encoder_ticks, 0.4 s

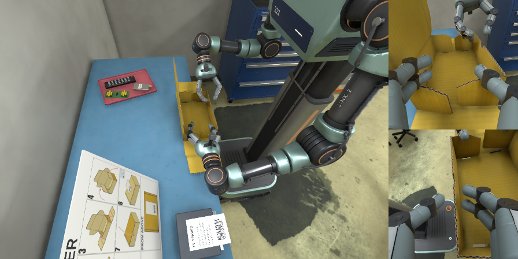R joints -17 -2 115 49 -101 15, 305 -49 84, -8 77 -64, 99 -4 -17, 24, tips 0 -21 145, 12 20 147, -12 20 147. L joints -4 13 79 94 -91 -23, 374 98 78, -1 -99 -15, -99 3 -14, 59, tips 0 39 146, 12 -37 146, -12 -38 147. Torso joints 783. Base. Camera 516 517 662, -15 -57 -81, -98 18 6
1860,2021,3356,2603,903,2214,24,0,-21,145,12,20,147,-12,20,147,2005,2195,2948,3121,1015,1786,59,0,39,146,12,-37,146,-12,-38,147,783,0,0,2048

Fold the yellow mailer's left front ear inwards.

1846,2150,3439,2721,940,2251,24,0,-21,146,12,20,147,-12,19,147,2005,2194,2926,3116,1013,1767,68,0,48,146,12,-37,146,-12,-37,147,782,0,0,2048
